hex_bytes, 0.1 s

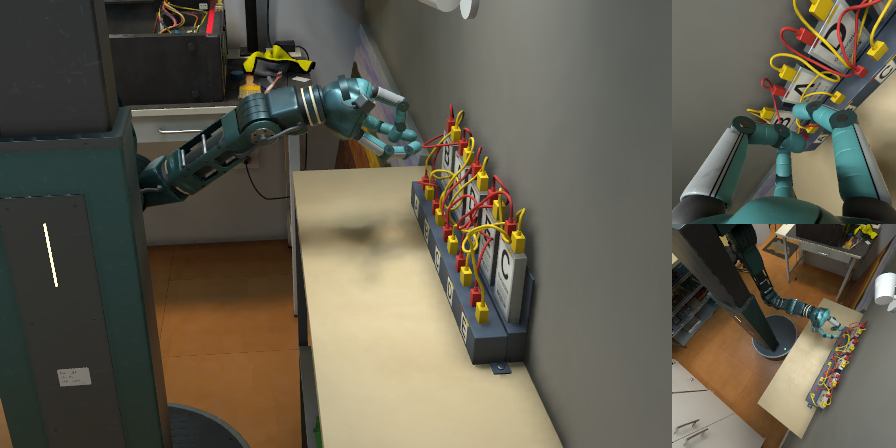R 121 500 1207, 90 43 12, -43 90 2, 24, tips 0 17 118, 18 10 151, -20 11 152. Base. Camera 688, 0 48 88, 100 0 0

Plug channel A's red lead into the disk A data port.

7FD86070B84B7F9806DC78008008007F97F3809800800800800800800
